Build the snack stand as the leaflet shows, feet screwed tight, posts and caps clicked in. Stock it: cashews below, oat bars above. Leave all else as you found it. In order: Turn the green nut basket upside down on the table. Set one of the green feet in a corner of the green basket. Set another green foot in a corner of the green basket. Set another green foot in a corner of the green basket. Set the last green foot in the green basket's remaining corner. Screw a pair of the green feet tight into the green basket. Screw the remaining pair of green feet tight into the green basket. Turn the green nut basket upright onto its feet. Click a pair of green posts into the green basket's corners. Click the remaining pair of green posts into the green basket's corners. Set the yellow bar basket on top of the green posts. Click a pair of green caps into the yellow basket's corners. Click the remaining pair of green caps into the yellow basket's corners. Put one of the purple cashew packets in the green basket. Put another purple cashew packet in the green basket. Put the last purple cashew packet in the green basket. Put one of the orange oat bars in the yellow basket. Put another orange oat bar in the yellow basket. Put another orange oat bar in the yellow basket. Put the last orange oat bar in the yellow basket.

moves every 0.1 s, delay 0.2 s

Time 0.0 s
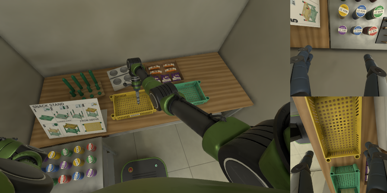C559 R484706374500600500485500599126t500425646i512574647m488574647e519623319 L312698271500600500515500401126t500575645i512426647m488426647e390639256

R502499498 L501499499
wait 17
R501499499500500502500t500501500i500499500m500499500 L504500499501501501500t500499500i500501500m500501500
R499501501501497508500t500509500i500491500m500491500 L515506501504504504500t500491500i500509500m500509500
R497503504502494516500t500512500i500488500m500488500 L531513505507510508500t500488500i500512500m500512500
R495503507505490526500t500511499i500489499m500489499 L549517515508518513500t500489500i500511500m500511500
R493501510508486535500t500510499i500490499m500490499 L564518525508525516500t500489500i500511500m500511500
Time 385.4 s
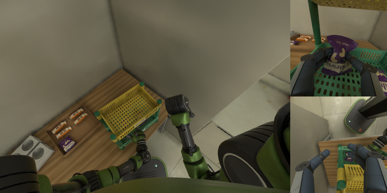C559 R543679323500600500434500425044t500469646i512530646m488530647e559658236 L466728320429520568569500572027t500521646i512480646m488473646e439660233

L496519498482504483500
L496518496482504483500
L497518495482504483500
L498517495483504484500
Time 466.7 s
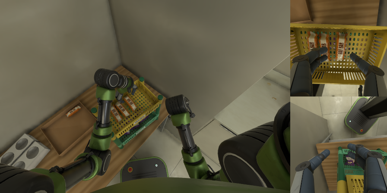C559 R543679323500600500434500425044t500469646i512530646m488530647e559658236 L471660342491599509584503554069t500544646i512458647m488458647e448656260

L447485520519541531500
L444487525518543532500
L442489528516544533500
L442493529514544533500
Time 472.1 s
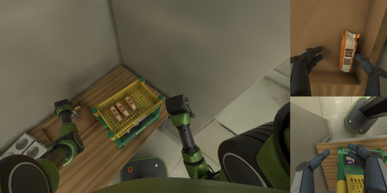C559 R543679323501600500434500425044t500469646i512530646m488530647e559658236 L361741350500600500429499571080t500549646i512452647m488452647e418649272

Lt500489500i500512500m500512500
Lt500489500i500512500
Lt500489500i500512500m500512500
Lt500488500i500512500m500512500
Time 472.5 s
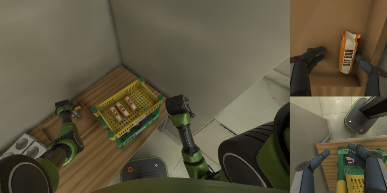C559 R543679323501600500434500425044t500469646i512530646m488530647e559658236 L361741350500600500429500571067t500543646i512459647m488459647e418648272

Lt500488500i500512500m500512500
Lt500487500i500512500m500512500
Lt500487500i500512500m500513500
Lt500498499i500502499m500502499
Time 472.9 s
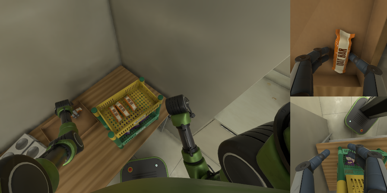C559 R543679323501600500434500425044t500469646i512530646m488530647e559658236 L361741350500600500429500571040t500529646i512473647m488472647e418648272

Lt500495498i500503499m500504499
L500498499t500495498i500504499m500505499
L500493499
L500487499
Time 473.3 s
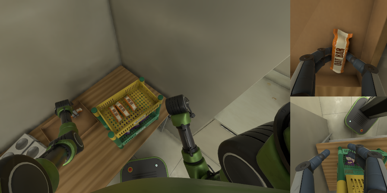C559 R543679323501600500434500425044t500469646i512530646m488530647e559658236 L361741350500600500429500571029t500524645i512478646m488477647e418648272

L501478499
L501472499m500503499
L501472499
L501476499
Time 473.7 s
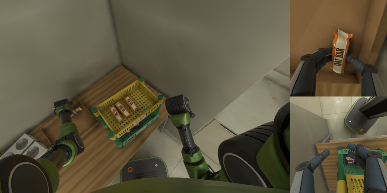C559 R543679323501600500434500425044t500469646i512530646m488530647e559658235 L361737349500600500429500571027t500523645i512480647m488478647e420650270

L501485499
hold
hold
hold
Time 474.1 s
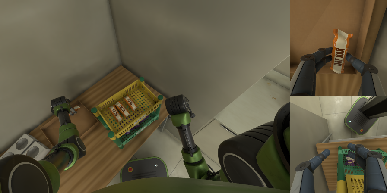C559 R543679323501600500434500425044t500469646i512530646m488530647e559658236 L361730349500600500429500571027t500522645i512480647m488478647e421651268

hold
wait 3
L504494499502492494500
L508489499504483488500
L512480500506472480500
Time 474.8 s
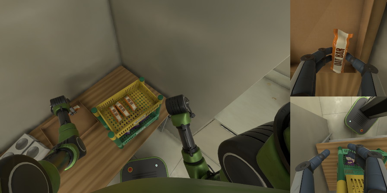C559 R543679323501600500434500425044t500469646i512530646m488530647e559658236 L361730350500600500429500571027t500522645i512480647m488478647e421651268

L516472501507464475500
L519463503509458473500
L522457505510455472500
L525452507510454473500
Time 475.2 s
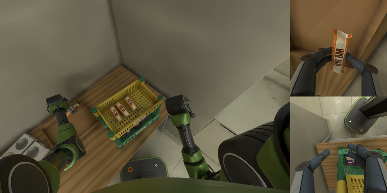C559 R543679323501600500434500425044t500469646i512530646m488530647e559658236 L366724350520597510412513546027t500522645i512480647m488478647e420651267

L527448508510453473500
L529445509510453474500
L531443509510453475500
L535442509510453475500
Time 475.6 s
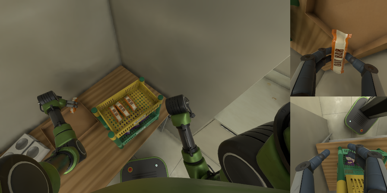C559 R543679323501600500434500425044t500469646i512530646m488530647e559658236 L374708353535586536407537502027t500522645i512480647m488478647e423653263

L538441508510452475500
L541441507510452475500
L544442506510452475500
L548445505509452475500
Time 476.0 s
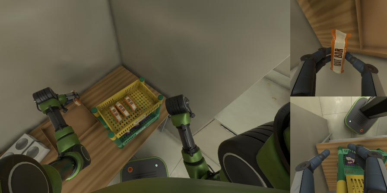C559 R543679323501600500434500425044t500469646i512530646m488530647e559658236 L385690357530571564431562463026t500522645i512480647m488478647e429656257

L551447503508452475500
L555450501508452474500
L558454499507453473500
L561459497506453472500
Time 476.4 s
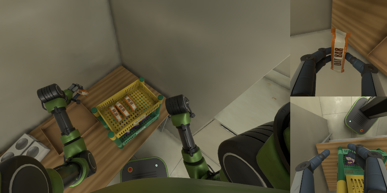C559 R543679323501600500434500425044t500469646i512530646m488530647e559658236 L399672360507558581476580445026t500522645i512480647m488479647e436658252

L564463495505454471500
L567468492503454470500
L569473489502455469500
L571479487500455468500
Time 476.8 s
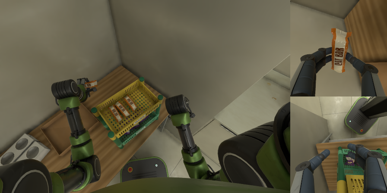C559 R543679323501600500434500425044t500469646i512530646m488530647e559658236 L418658360481554582529583452026t500522645i512480647m488479647e441658251

L572484485499456467500
L573490484497457466500
L573495483495458464500
L572500482493459463500
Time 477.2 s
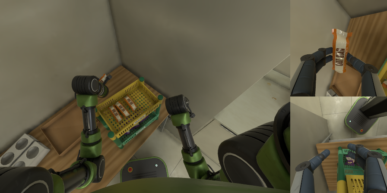C559 R543679323501600500434500425044t500469646i512530646m488530647e559658236 L440652356463563568573565479026t500522645i512480647m488479647e445658254

L570504483490460463500
L566508484488461462500
L561510487486463462500
L554512491483464461500
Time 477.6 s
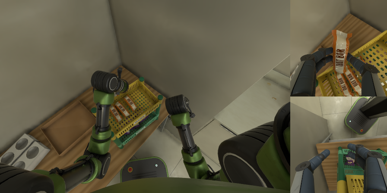C559 R543679323501600500434500425044t500469646i512530646m488530647e559658236 L463652351466582545594531515026t500522645i512480647m488479647e450656259

L546511496481466462500
L534509502481470466500
L522506505484476472500
L512502505489485481500
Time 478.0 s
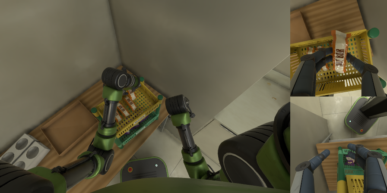C559 R543679323500600500434500425044t500469646i512530646m488530647e558658236 L481657348491598520587498549026t500522645i512479647m488479647e451655263

hold
hold
hold
hold
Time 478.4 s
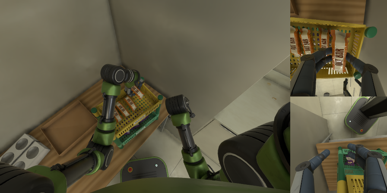C559 R543679323500600500434500425044t500469646i512530646m488530647e559658235 L485658349509599508576488564026t500522645i512479647m488479647e450655265

hold
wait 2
L499500498
L499500498
hold
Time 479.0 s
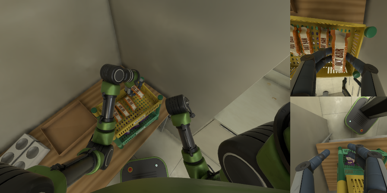C559 R543679323500600500434500425044t500469646i512530646m488530647e559658236 L485658349509599508576488564026t500522645i512479647m488479647e450655265

hold
Rt500496500i500504500m500504500 L499510499
Rt500487500i500512500m500512500 L499522499
Ri500512500m500512500 L499535498500499500500
R501499499 L499542498501499500500
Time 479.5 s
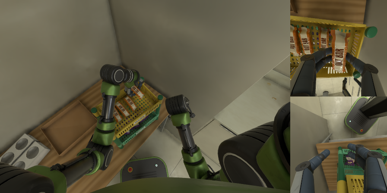C559 R543679323500600500434500425048t500467646i512532646m488532647e559658236 L485659349509599508576488564026t500522645i512479647m488479647e450655264

R502499499501501500500 L499541498
L499537498
R503500499500502500500 L500529499
R503500499 L500522499
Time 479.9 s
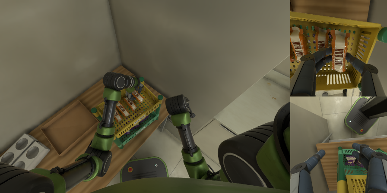C559 R543679323500600500433500425069t500456646i512542646m488542647e559658235 L485672349509599508575488565026t500522645i512479647m488479647e448657257

R504500499500502500500 L500513499t500499500i500500499m500500499
R504499499 Lt500504500i500495500m500495500
R505499499500502500500 Lt500507500i500491500m500492500
R505499500500502500500 L499501498t500507500i500491501m500491501
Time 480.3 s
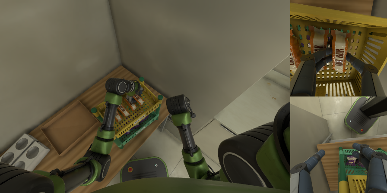C559 R544680323500600500432500427069t500456646i512543646m488543647e558658235 L485679349509599508575488565027t500523645i512480646m488480646e448657255

R505499500500503500500 L498491498t500504500i500491501m500491501
R506499500500503500500 L498479498i500492501m500492501
R507499499500503500500 L498463499i500494500
R507499499500503500500 L496452498500499500500t500504500i500495500m500494500
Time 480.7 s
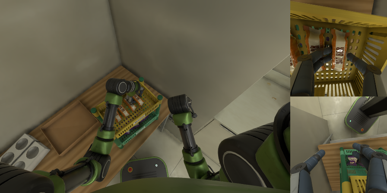C559 R546679323500600500430500428069t500456646i512543646m488543647e558658235 L485678349509599508575488565041t500530645i512472647m488472646e448657256

R507500499500503500500 L482452495499497501500t500513500i500489500m500489500
R507500499500503500500 L464458493498495501500t500513500i500489500m500489500
R507500499500503500500 L443469495498492500500i500492500
R506499499 L429477501498489498500m500497500
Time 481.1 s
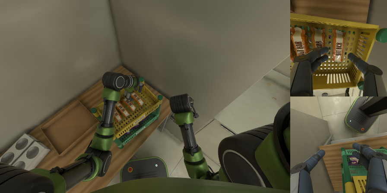C559 R549679323500600500428500431069t500456646i512543646m488543647e557658235 L482664349509599508574488566058t500538646i512463647m488462647e448656261

R505499499501502500500 L421485507499486497500
R504499499501502500500 L419490510501483495500
R504499499500502500500 L418496507502477494500
R504499499500502500500 L418502502503471493500
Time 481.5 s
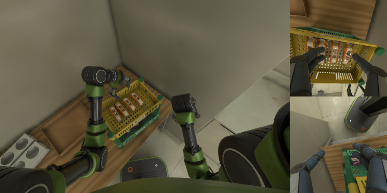C559 R551679324500600500426500433069t500456646i512543646m488543647e557658235 L460657349510599508565487575069t500544645i512457647m488457647e442656263

R504499499 L419508495502469496500
R503500499 L420511492501470500500
R503500499500501499500 L420512493499475505500
L421511497497480507500
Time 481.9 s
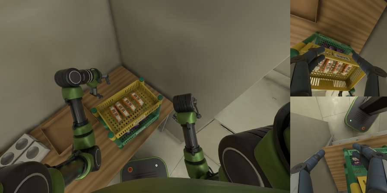C559 R552679323500600500425500434069t500456646i512543646m488543647e557658235 L434657350514598514539482590069t500544645i512457647m488457647e437657258

L429509500497485507500
R501500500500501500500 L441506502497490506500
L462504501498494505500
hold
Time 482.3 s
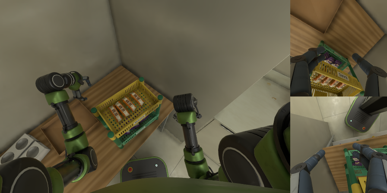C559 R553679324500600500424500435069t500456646i512543646m488543647e557658235 L410661349505599513519486597069t500544645i512457647m488457647e432656260

R501499498
L499499499
hold
hold
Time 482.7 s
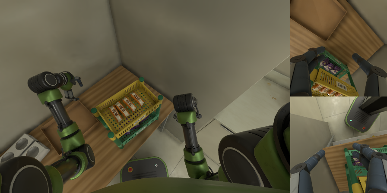C559 R553679324500600500424500435069t500456646i512543646m488543647e557658235 L403662349502599512516488598069t500544645i512457647m488457647e431655260

hold
hold
L501499499
L502499499
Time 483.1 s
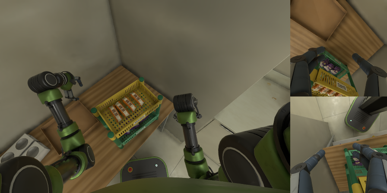C559 R553679324500600500424500435069t500456646i512543646m488543647e557658235 L402662350501599512516488598069t500544645i512457647m488457647e431655261

hold
hold
hold
hold
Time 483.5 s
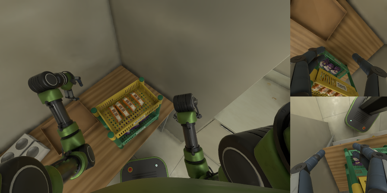C559 R553679324500600500424500435069t500456646i512543646m488543647e556658235 L403662350501599512516488598069t500544645i512457647m488457647e431655261

hold
hold
hold
hold
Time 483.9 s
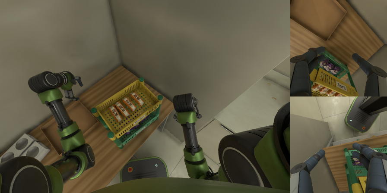C559 R553679324500600500424500435069t500456646i512543646m488543647e557658235 L403662350501599512516488598069t500544645i512457647m488457647e431655261

hold
hold
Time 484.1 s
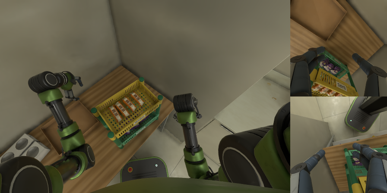C559 R553679324500600500424500435069t500456646i512543646m488543647e557658235 L403662350501599512516488598069t500544645i512457647m488457647e431655261

hold
hold
hold
hold
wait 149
done
